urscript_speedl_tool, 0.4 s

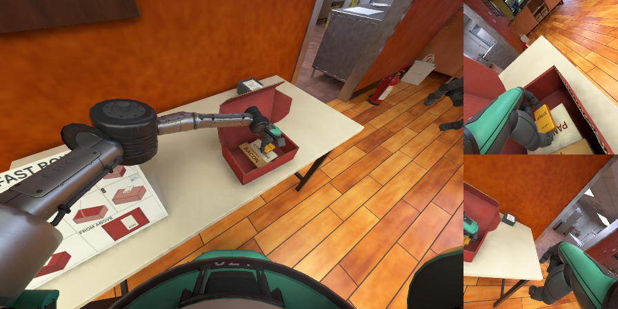R 467 216 287, -2 95 31, -10 -31 95, 32, tips 15 15 125, 15 79 125, 6 44 74, -10 40 66, -22 39 60. L 157 503 435, -4 100 4, -80 0 -60, 33, tips 16 -13 124, 15 -77 125, 6 -45 63, -10 -42 56, -22 -41 51. Base. Head 0 48. Camera 1346, 0 79 62, 100 0 0

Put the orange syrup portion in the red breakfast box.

speedl(in_tool([0.000, 0.000, 0.000, 0.00, 0.00, 0.00]), a=5) # right
rq_move(171) # right
set_thumb([0.000, 0.000, 0.000]) # right
set_index([0.000, 0.000, 0.000]) # right
set_middle([0.000, 0.000, 0.000]) # right
set_ring([0.000, 0.000, 0.000]) # right
set_little([0.000, 0.000, 0.000]) # right
speedl(in_tool([0.002, 0.004, 0.013, 0.00, 0.00, 0.00]), a=5) # left
rq_move(208) # left
set_thumb([-0.004, 0.025, 0.005]) # left
set_index([-0.005, -0.022, 0.007]) # left
set_middle([0.000, 0.000, 0.000]) # left
set_ring([0.000, 0.000, 0.000]) # left
set_little([0.000, 0.000, 0.000]) # left
set_base([0.000, 0.000, 0.000])
set_head([0.00, 0.00])
